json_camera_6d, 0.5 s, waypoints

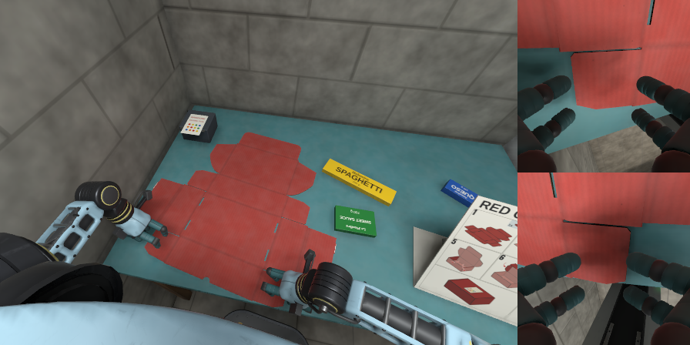R 58 312 607, -34 45 83, 87 48 10, 36, tips 19 -26 111, 19 26 111, -19 27 111, -19 -26 111. L -315 195 685, 23 65 73, 91 13 -40, 57, tips 19 37 119, 19 -37 119, -19 -37 119, -19 37 119. Base. Head 17 54. Camera 1504, 0 -59 -81
{"right": {"position": [0.058, 0.312, 0.607], "rotation": [0.350, -0.755, 0.555, 0.873, 0.478, 0.098], "gripper": 0.036, "thumb": [0.019, -0.026, 0.111], "index": [0.019, 0.026, 0.111], "middle": [-0.019, 0.027, 0.111], "ring": [-0.019, -0.026, 0.111]}, "left": {"position": [-0.315, 0.195, 0.685], "rotation": [0.353, -0.753, 0.556, 0.906, 0.127, -0.404], "gripper": 0.057, "thumb": [0.019, 0.037, 0.119], "index": [0.019, -0.037, 0.119], "middle": [-0.019, -0.037, 0.119], "ring": [-0.019, 0.037, 0.119]}, "base": [0.000, 0.000, 0.000], "head": [0.304, 0.936]}

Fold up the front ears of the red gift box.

{"right": {"position": [0.066, 0.311, 0.608], "rotation": [0.334, -0.759, 0.559, 0.879, 0.465, 0.106], "gripper": 0.036, "thumb": [0.019, -0.027, 0.111], "index": [0.019, 0.027, 0.111], "middle": [-0.019, 0.026, 0.111], "ring": [-0.019, -0.027, 0.111]}, "left": {"position": [-0.309, 0.215, 0.702], "rotation": [0.337, -0.760, 0.555, 0.911, 0.116, -0.395], "gripper": 0.057, "thumb": [0.019, 0.037, 0.119], "index": [0.019, -0.037, 0.118], "middle": [-0.019, -0.037, 0.119], "ring": [-0.019, 0.037, 0.119]}, "base": [0.000, 0.000, 0.000], "head": [0.304, 0.936]}
